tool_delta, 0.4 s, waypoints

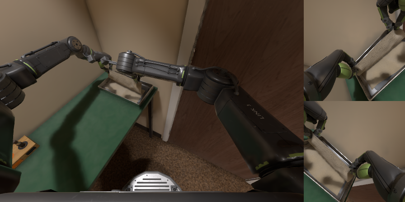R -77 437 481, -3 100 9, 27 -8 96, 0, tips 16 41 125, 24 51 126, 8 49 126, -10 43 56, -22 42 51. L -247 448 569, 3 100 6, -66 7 -74, 0, tips 15 -41 124, 25 -50 126, 6 -52 125, -10 -43 56, -22 -42 51. Base. Head 0 52. Camera 554, 0 79 61, 100 0 0

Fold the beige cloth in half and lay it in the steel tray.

R495519481491498499500t500515494i498494498m498493497r500500500l501499501 L497481481510498500501t501489495i497507497m499506497r500500500l500500500 B500500500 E499500
